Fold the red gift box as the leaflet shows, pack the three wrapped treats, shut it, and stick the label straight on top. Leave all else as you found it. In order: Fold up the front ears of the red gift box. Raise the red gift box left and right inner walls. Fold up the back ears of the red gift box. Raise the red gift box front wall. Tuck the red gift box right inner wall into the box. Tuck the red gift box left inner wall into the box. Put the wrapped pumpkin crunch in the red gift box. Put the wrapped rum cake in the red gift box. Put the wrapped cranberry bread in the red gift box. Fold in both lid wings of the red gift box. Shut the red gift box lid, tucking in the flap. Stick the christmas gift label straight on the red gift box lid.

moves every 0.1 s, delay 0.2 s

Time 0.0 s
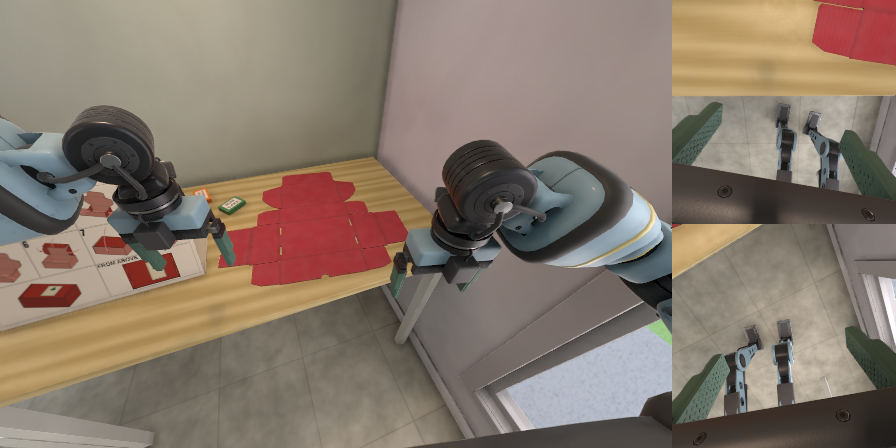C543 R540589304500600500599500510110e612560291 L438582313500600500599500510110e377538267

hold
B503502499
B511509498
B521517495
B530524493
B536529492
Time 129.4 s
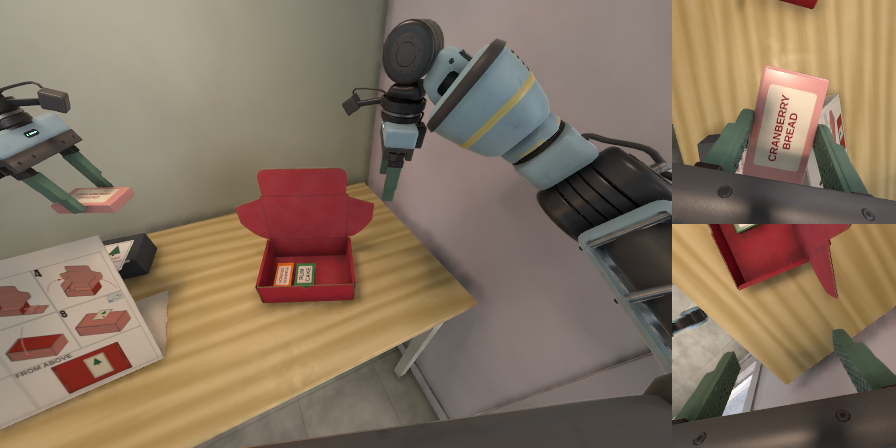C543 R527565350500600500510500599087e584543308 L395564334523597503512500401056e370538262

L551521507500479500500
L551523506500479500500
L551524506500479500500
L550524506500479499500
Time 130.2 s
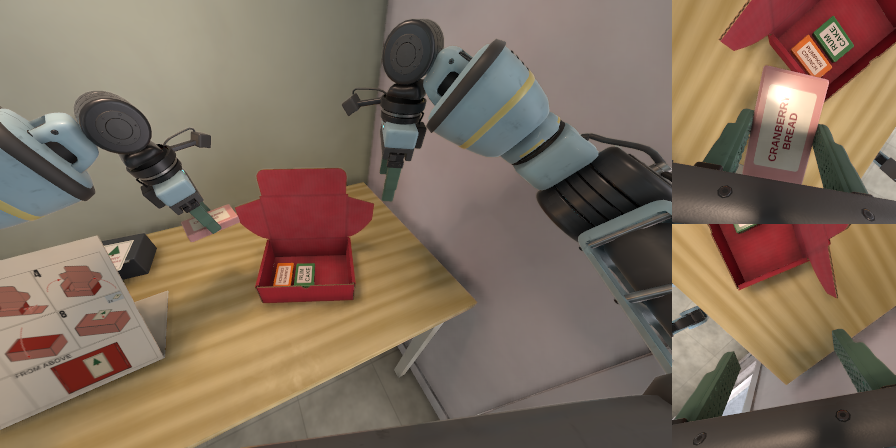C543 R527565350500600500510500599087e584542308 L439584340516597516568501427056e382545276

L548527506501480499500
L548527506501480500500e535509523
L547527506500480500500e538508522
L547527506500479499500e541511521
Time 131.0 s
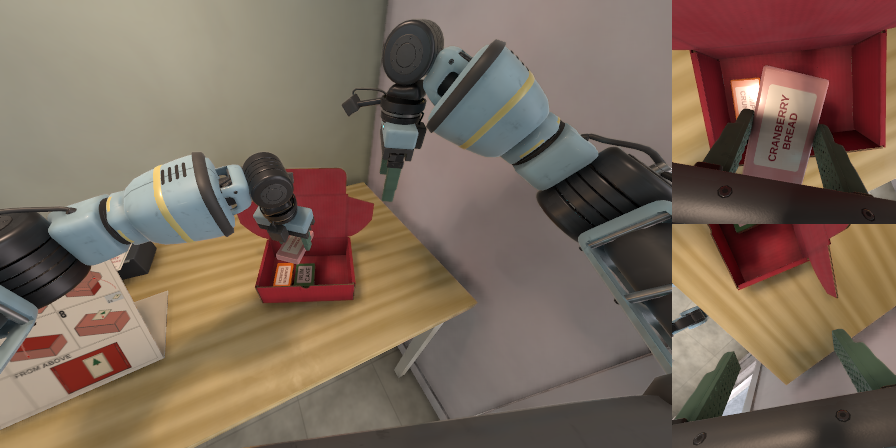C543 R527565350500600500510500599087e584542308 L480607345504597523598501479056e414555294

L527516503501487499500
L509505501
hold
L498499500500500500500
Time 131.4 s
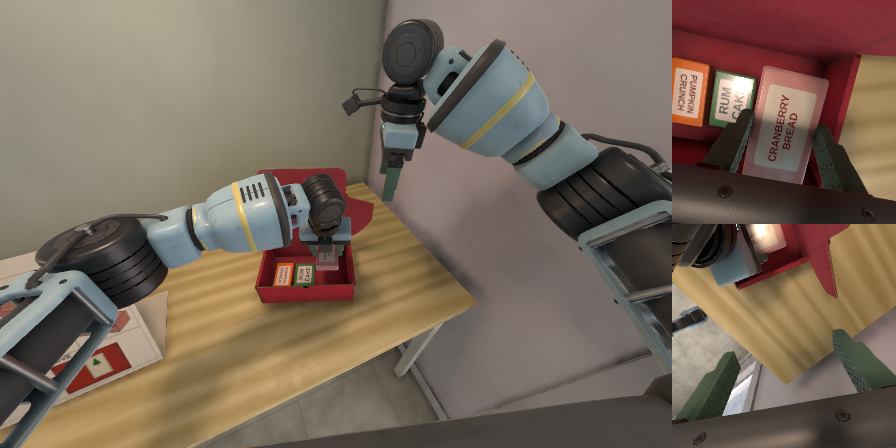C543 R527565350500600500510500599087e584542308 L494616347499597524600500503056e427560296

hold
R501500500500500500497 L500502501
R500500500 L502516502500499500500
R500500500500500500497 L503532502500498500500
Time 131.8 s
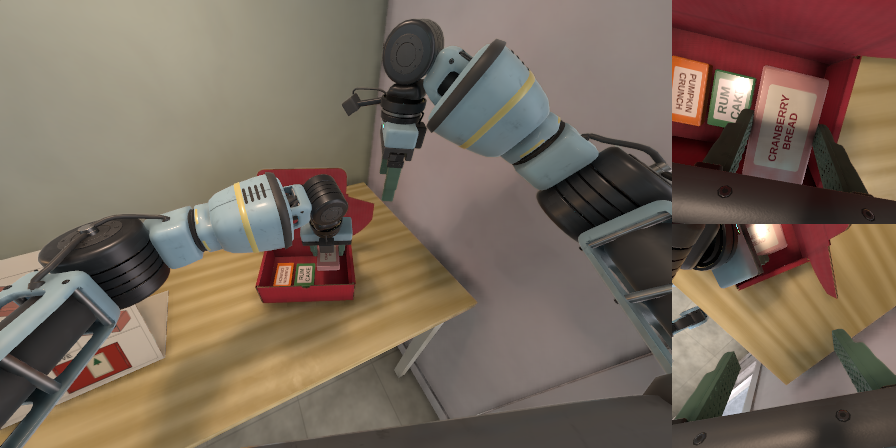C543 R527565350500600500510500599087e584542308 L494616347499597524600500503056e428560296

L502541502
R500500500500500500497 L500540501e505517496
L500534500
R500500500500500500497 L500526500
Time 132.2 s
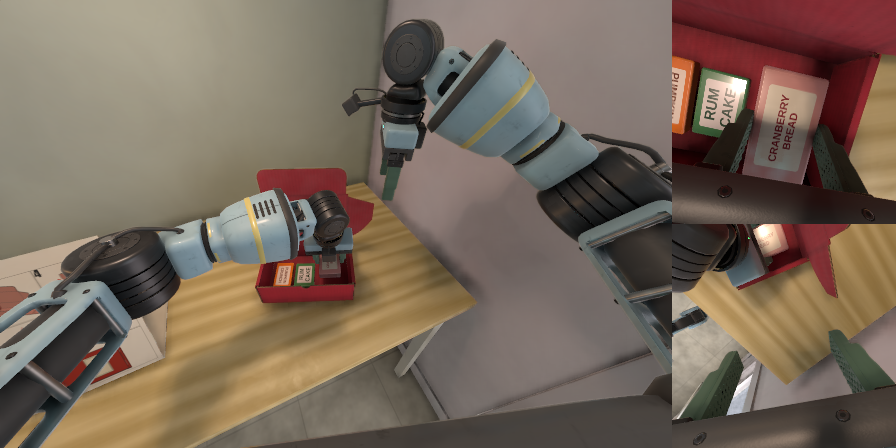C543 R527565350500600500510500599078e584542308 L495629348499597524600500505056e431567295

L500519499
R500500500500500500497 L500512500
hold
R500500500500500500497 L500501500
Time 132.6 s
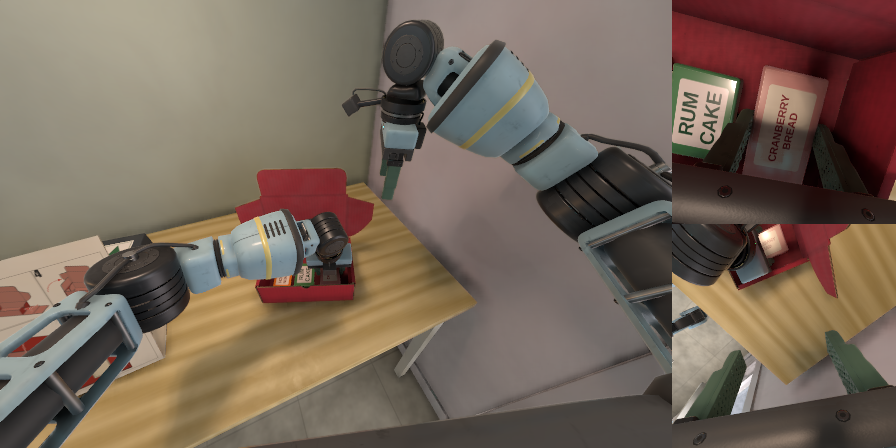C543 R527565350500600500510500599072e584543308 L495640348499597524600500505056e432572294

R500500500
R500500500500500500497
hold
R500500500500500500497
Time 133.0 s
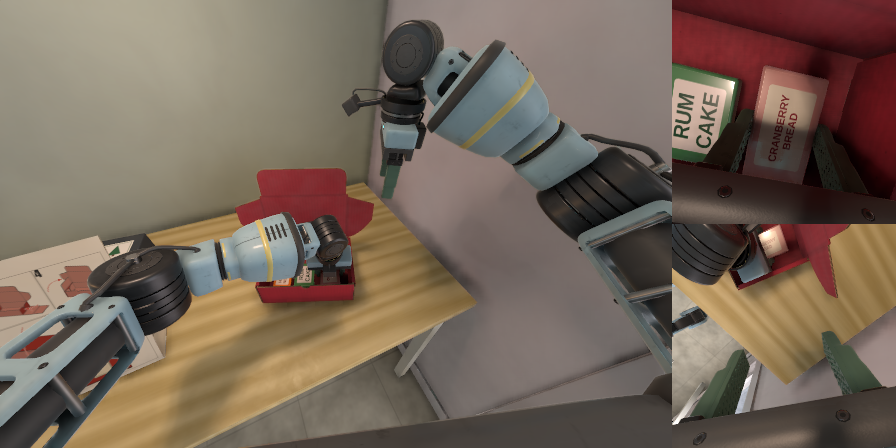C543 R527565350500600500510500599066e584543308 L495641348499597524600500505056e432572294

hold
R500500500500500500497
hold
R500500500500500500497
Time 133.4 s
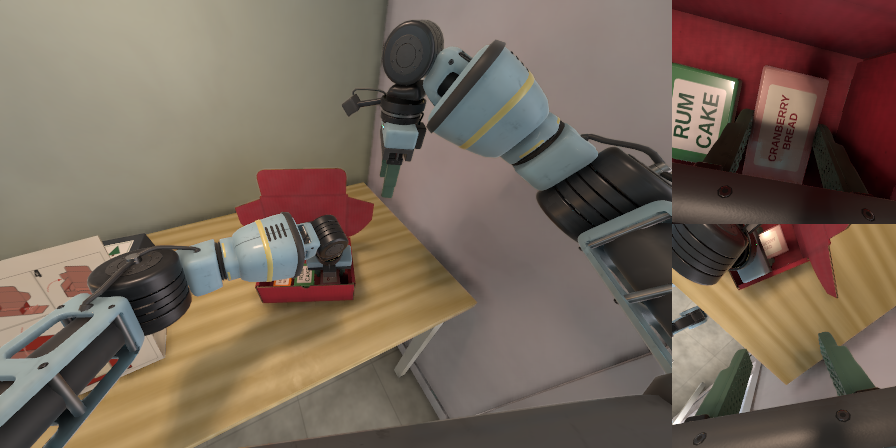C543 R527565350500600500510500599060e584543308 L495641348499597524600500505056e432572294

hold
R500500500500500500497
hold
R500500500500500500497
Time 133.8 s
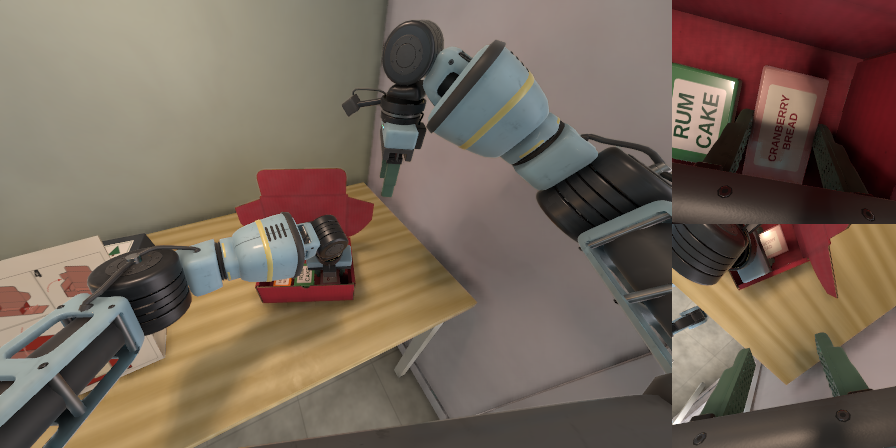C543 R527565350500600500510500599054e584543308 L495641348499597524600500505056e432572294

hold
R500500500500500500497
hold
R500500500500500500497
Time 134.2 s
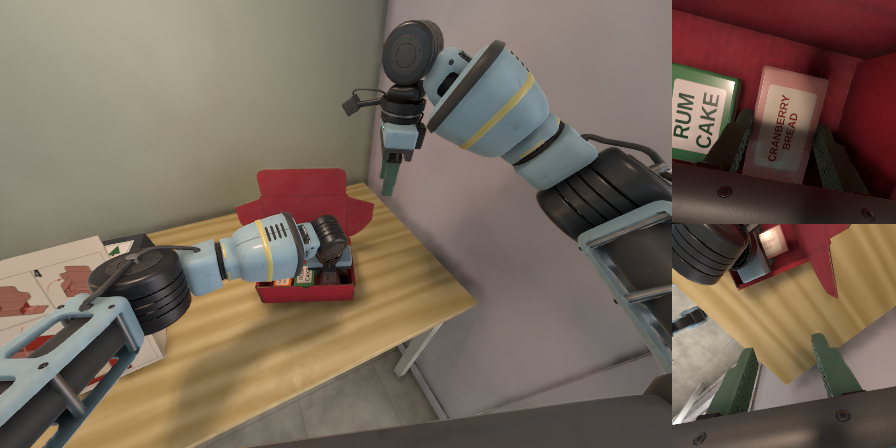C543 R527565350500600500510500599048e584543308 L495641348499597524600500505056e432572294

hold
R500500500500500500497
hold
R500500500500500500497
